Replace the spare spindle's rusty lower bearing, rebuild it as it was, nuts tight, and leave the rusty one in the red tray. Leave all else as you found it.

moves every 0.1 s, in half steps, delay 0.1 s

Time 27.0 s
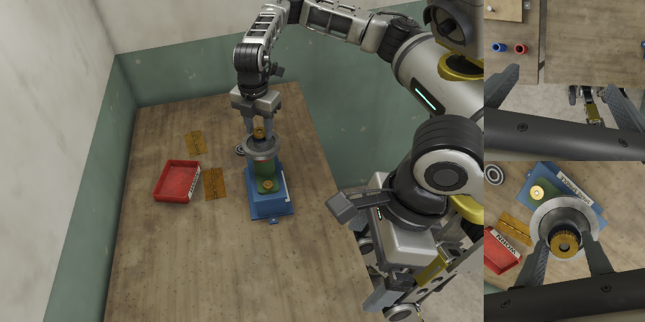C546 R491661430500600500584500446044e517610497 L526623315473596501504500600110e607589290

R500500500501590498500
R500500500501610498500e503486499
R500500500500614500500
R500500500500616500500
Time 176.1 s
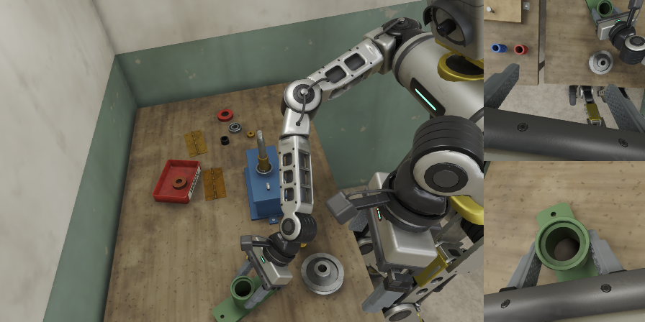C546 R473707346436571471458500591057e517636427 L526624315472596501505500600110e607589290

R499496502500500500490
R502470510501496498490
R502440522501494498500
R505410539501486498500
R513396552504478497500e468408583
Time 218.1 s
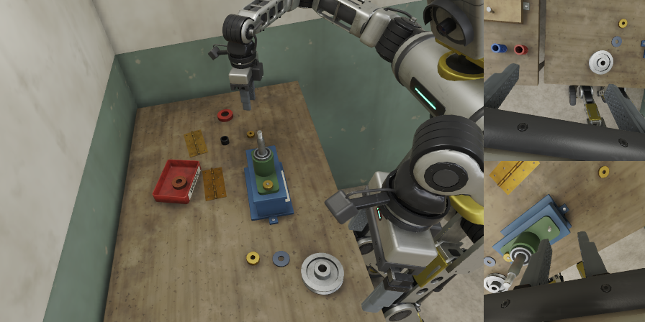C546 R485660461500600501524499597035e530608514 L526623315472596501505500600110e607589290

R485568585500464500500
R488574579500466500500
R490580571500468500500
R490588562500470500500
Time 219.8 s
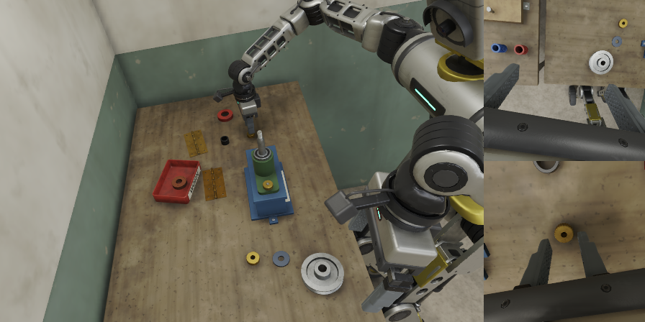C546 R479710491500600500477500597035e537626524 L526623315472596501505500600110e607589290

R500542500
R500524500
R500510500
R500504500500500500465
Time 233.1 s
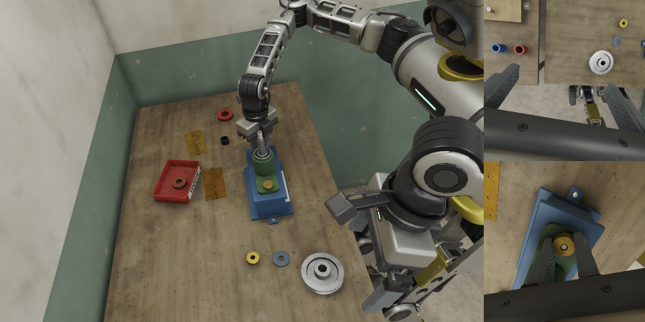C546 R489693446500600496586502551024e523619509 L526624315472596501505500600110e607589290

R500500500500608496500
R500500500501608494500
R500500500501584494500
R500500500500542496500
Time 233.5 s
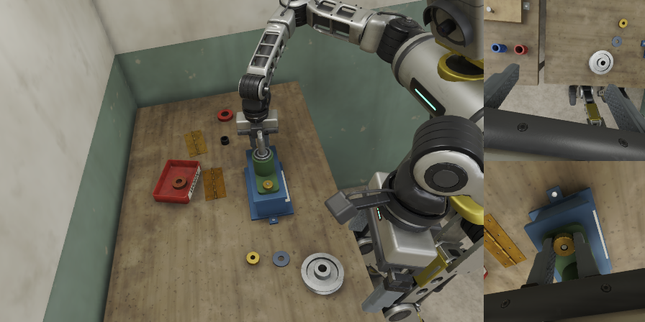C546 R489693446499600497598500481024e523618509 L526623315472596501505500600110e607589290

R500500500499512497500
hold
hold
R500500500499500497511
hold
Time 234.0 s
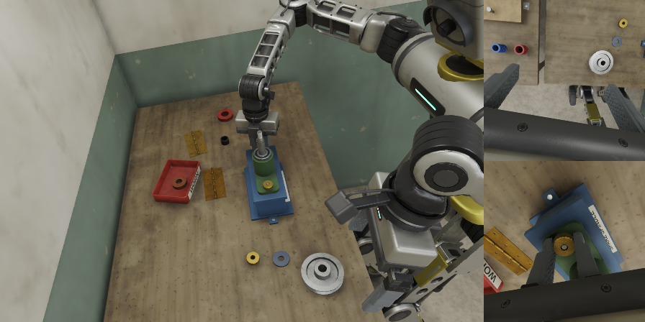C546 R489693446499600497597500476024e523618509 L526623315472596501505500600110e607589290

hold
hold
R502500501500474500500
R500500500499426502500
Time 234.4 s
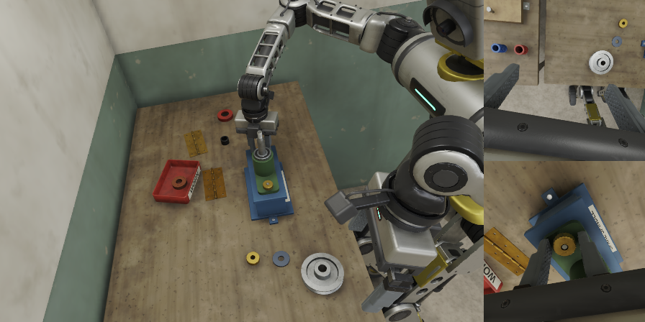C546 R489693446500600497597499478035e523618509 L526624315472596501505500600110e607589290

R500500500500392504500e500498500
R500500500500382504500
R500500500500380504500
R500500500500380504500
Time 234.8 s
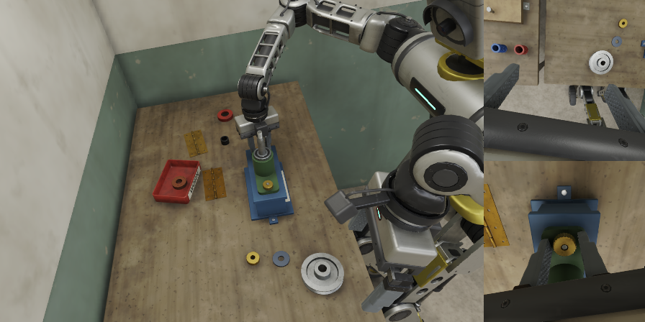C546 R489693446500600497586501551035e523618509 L526623315472596501505500600110e607589290

R500500500498380504500e500502500
R500500500498380504500
R500500500500380504500
R500500500500380504500e500498500
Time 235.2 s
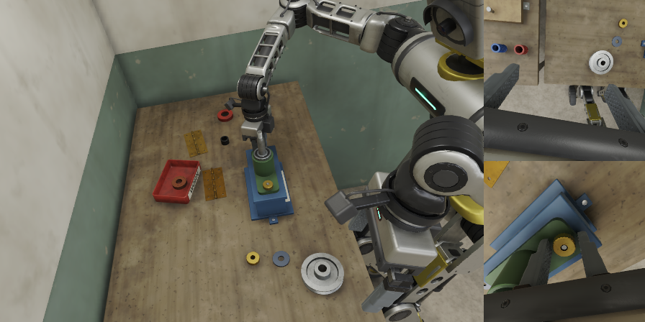C546 R489693446501600496516503599035e523619509 L526624315473596501505500600110e607589290

R500500500500380504500
R500498500500380504500
R500500500498380504500
R501500498498380504500e500502500
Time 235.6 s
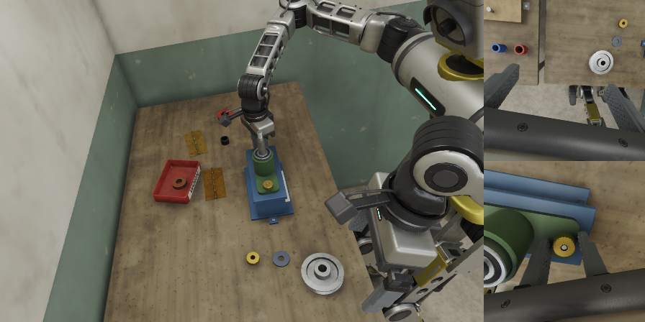C546 R489693447500600497443503582035e523619509 L526624315473596501505500600110e607589290

R500500500500402504500
R500500500501440503500
R500500500500474500465
R500500500500492500500
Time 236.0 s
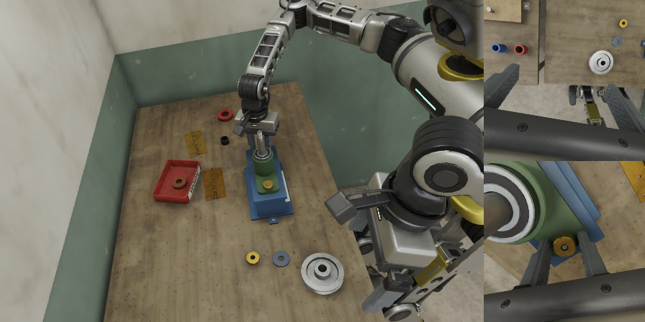C546 R489693446500600497403501526032e523620509 L526624315472596501505500600110e607589290

hold
hold
R500500500500524500500
R500500500499566497500
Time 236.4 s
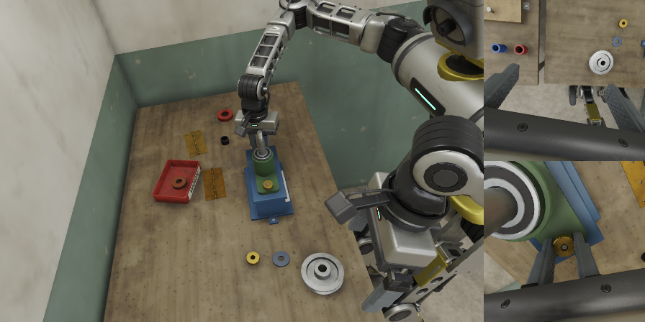C546 R489693446500600497403501524024e523620509 L526624315472596501505500600110e607589290

R500500500499596497500e499494497
R500500500500606496500
R500500500498606495500
R500500500499608493500
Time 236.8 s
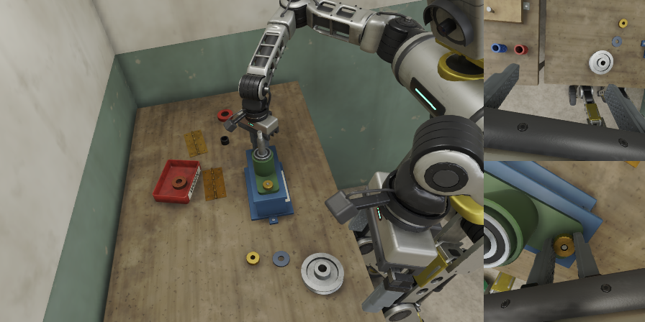C546 R489693446499600497441502581024e523619509 L526623315472596501505500600110e607589290

R500500500497608492500e500498500
R500500500500610491500
R500500500498608495500
R500500500497608496500e502496501
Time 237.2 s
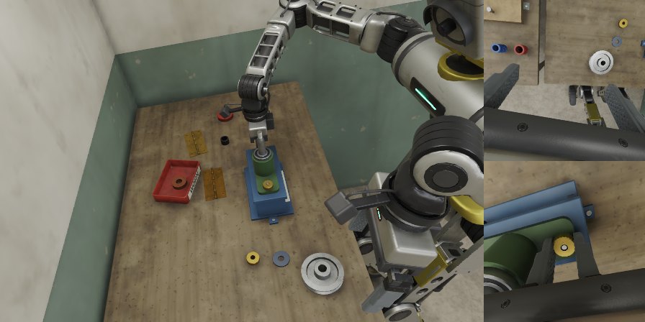C546 R489693447500600497515503599024e523619509 L526623315472596501505500600110e607589290

R500500500498608495500
R500500500502610492500
R500500500500608496500
R500500500500608496500
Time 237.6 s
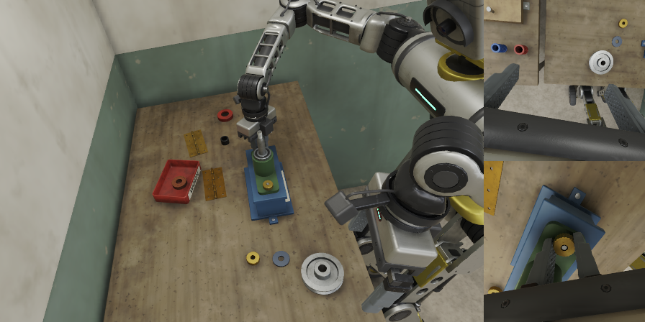C546 R489693447500600496581502559024e523618509 L526624315472596501505500600110e607589290

R500500500500608496500e499492497
R500500500501606494500
R501500498500584496500
R500500500500542496500
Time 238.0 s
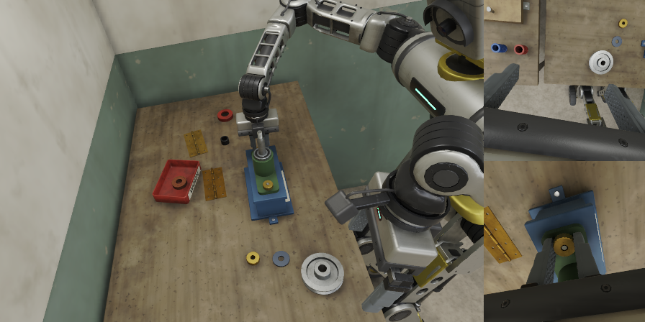C546 R489693447499600497599500487024e523618509 L526624315472596501505500600110e607589290

R500500500499512497500
hold
hold
R501500498499500497511
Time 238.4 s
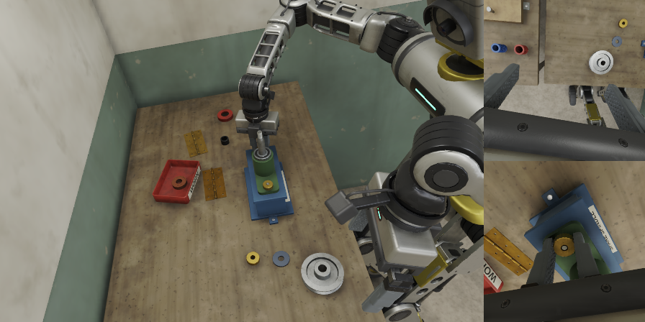C546 R489693447499600497597500476024e523618509 L526624315472596501505500600110e607589290

hold
hold
hold
R499500502500474500500
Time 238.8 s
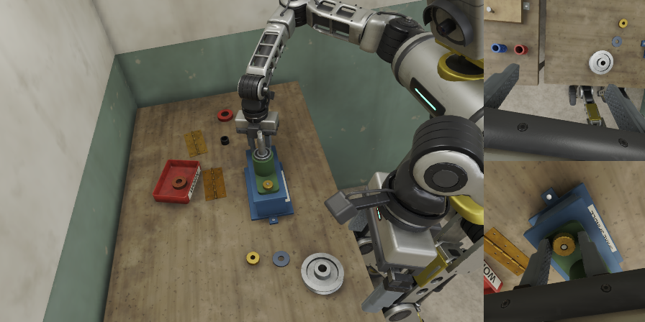C546 R489693446500600496597499476035e523618509 L526624315472596501505500600110e607589290

R499500502501426503500
R500500500500392504500
R500500500500382504500e500498500
R500500500500380504500
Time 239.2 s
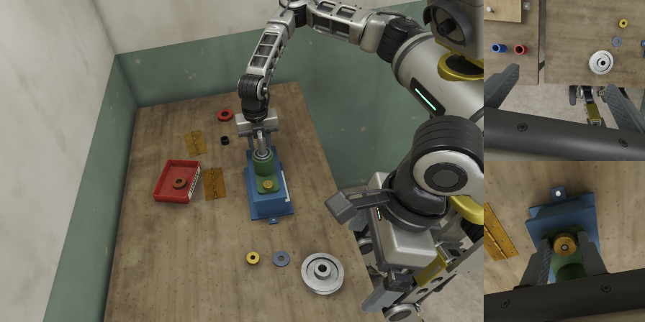C546 R489693446500600497595501531035e523618509 L526624315472596501505500600110e607589290

R500500500500380504500
R502502501500380504500
R500500500498380504500e500502500
R500500500498380504500
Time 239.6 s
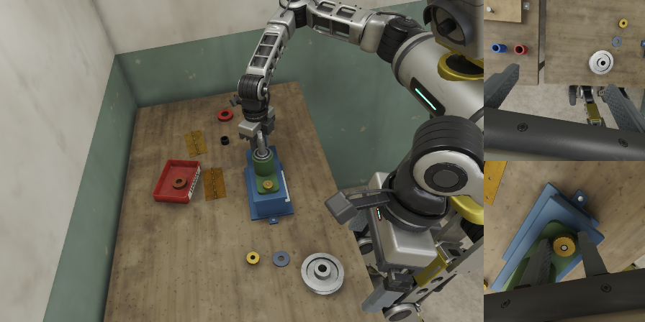C546 R489693447500600497537503593035e523619509 L526624315473596501505500600110e607589290

R498500499500380504500
R500500500500380504500e500498500
R501500498500380504500
R500498500500380504500
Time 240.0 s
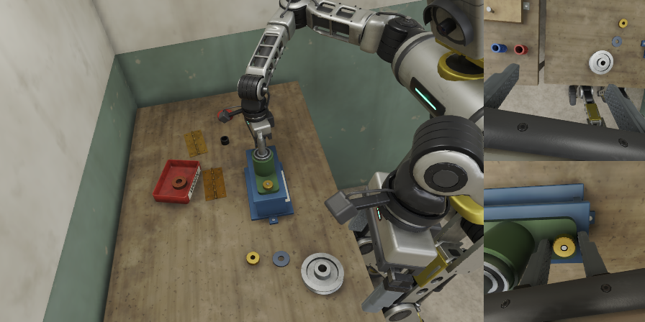C546 R489693447501600497452503588035e523619509 L526624315473596501505500600110e607589290

R500500500500380504500
R500500500498402504500
R500500500499440502500e499496497
R500500500500474500465
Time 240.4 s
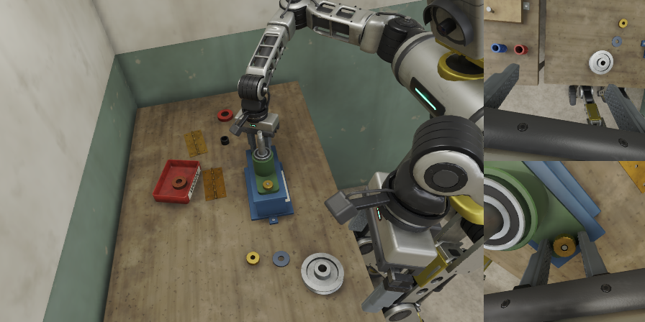C546 R489693446500600496405502531035e523620509 L526624315473596501505500600110e607589290

R500500500500492500500
hold
hold
R500500500500524500500
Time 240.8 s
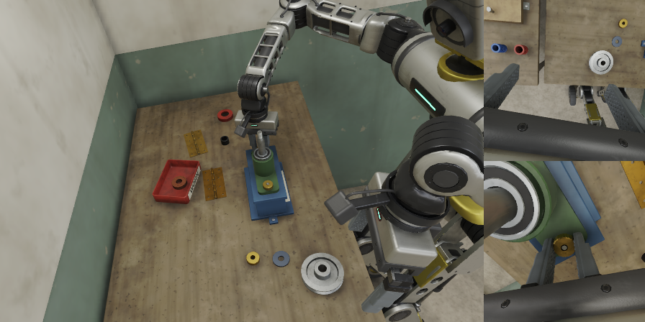C546 R489693446501600497403501524024e523619509 L526624315472596501505500600110e607589290

R500500500501566498500
R500500500500596496500
R500500500500606496500
R502500501499606493500e499492497
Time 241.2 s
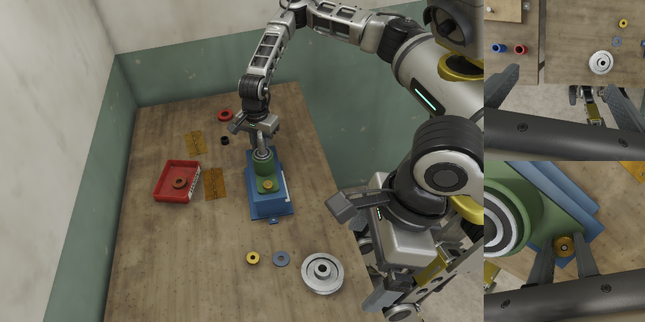C546 R489693446499600497426502568024e523620509 L526624315472596501505500600110e607589290

R502500501499608493500
R502500501499608493500
R500500500500610491500
R500500500498608495500
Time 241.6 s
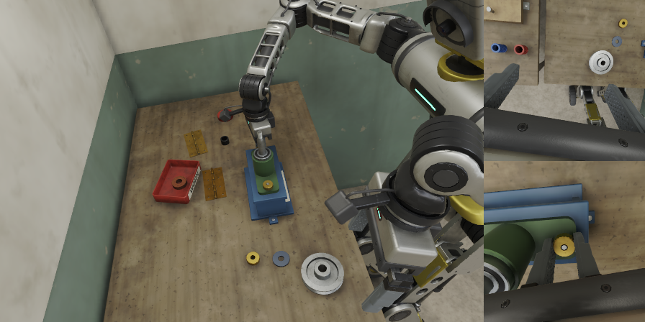C546 R489693447500600497496503600024e523619509 L526624315473596501505500600110e607589290

R500500500498608495500
R500500500498608495500e500496500
R500500500502610492500
R500500500500608496500
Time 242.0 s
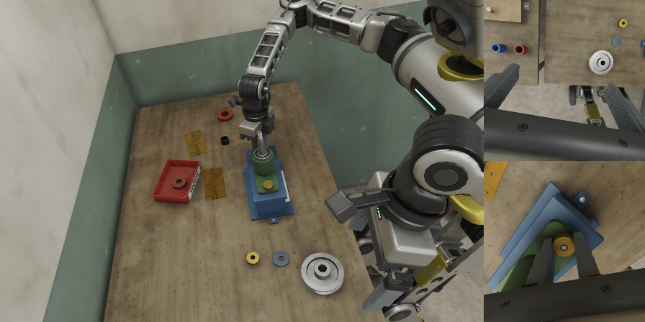C546 R489693447500600496568502574024e523618509 L526623315472596501505500600110e607589290

R500500500500608496500e499496497
R500500500500608496500
R500500500501606494500
R500500500500584496500
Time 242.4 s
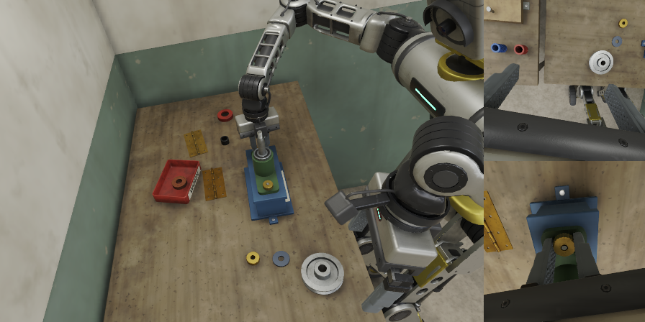C546 R489693447499600496600501504024e523618509 L526624315473596501505500600110e607589290

R500500500500542496500
R500500500499512497500
hold
hold
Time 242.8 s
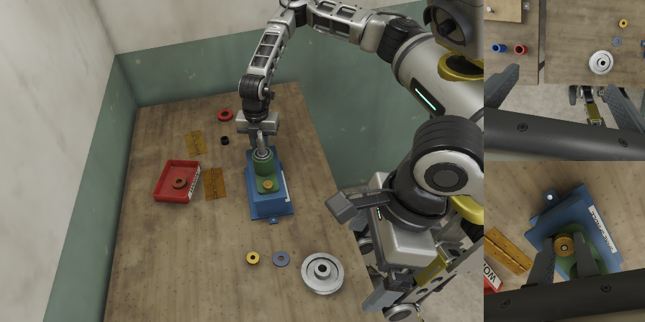C546 R489693447499600497597500476024e523618509 L526623315472596501505500600110e607589290

R500500500499500497511
hold
hold
hold
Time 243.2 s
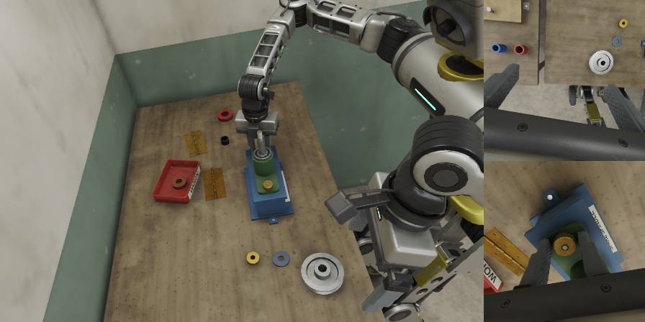C546 R489693447500600497597499476035e523618509 L526624315472596501505500600110e607589290

R501500498500474500500
R500500500501426503500e500496500
R500500500500392504500
R500500500500382504500
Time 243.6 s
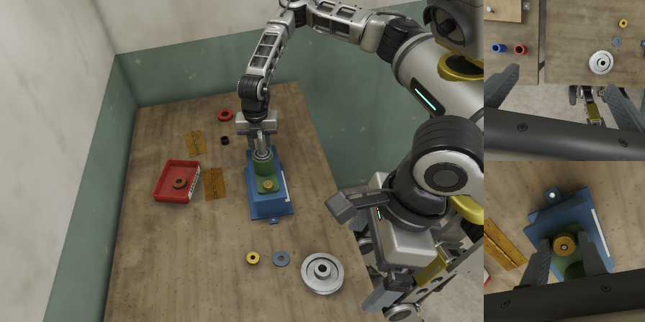C546 R489693446500600497600500500035e523618509 L526623315472596501505500600110e607589290

R500500500500380504500
R500500500498380504500e500500500
R500500500498380504500
R500500500500380504500
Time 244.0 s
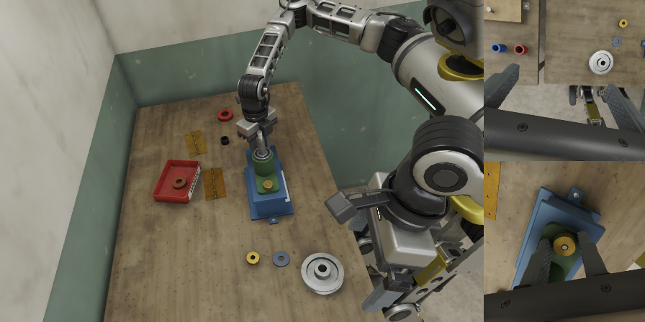C546 R489693446501600496556503583035e523619509 L526623315472596501505500600110e607589290

R500500500500380504500
R500500500500380504500e500500500
R500500500500380504500
R500500500500380504500
